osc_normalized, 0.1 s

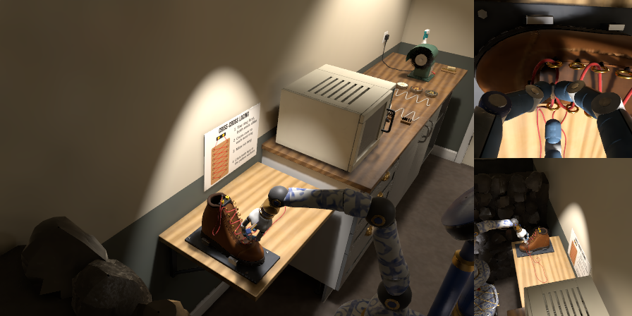R 603 49 932, 41 -2 -91, 74 -58 34, 25, tips 0 -10 148, 9 5 148, -36 21 147. Base. Camera 121 1125 2038, 38 -75 -54, -87 -48 5

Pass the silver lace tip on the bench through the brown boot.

[0.000, 0.000, 0.000, 0.000, 0.000, 0.000, 0.69, 0.000, 0.000, 0.000, 0.006, 0.006, 0.003, 0.000, 0.000, 0.000, 0.000, 0.000, 0.000]
